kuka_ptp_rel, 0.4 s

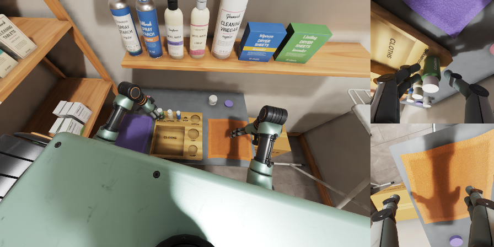R joints 6 0 109 0 -115 -90, 433 -238 91, 0 0 -100, 0 100 0, 126, tips 0 -75 146, 12 74 147, -12 74 147. L joints -1 26 113 41 -94 -125, 452 275 108, 21 -27 -94, 75 66 -2, 47, tips 0 32 146, 12 -31 147, -12 -31 147. Torso joints 706. Base. Camera 115 17 728, 44 12 -89, 26 -97 0

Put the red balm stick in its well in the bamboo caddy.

R: PTP_REL {A1 0.11, A2 0.19, A3 -0.23, A4 0.26, A5 0.06, A6 0.09}
L: PTP_REL {A1 -2.23, A2 11.55, A3 5.50, A4 10.17, A5 2.02, A6 6.86}
L: GRIP(47.0)
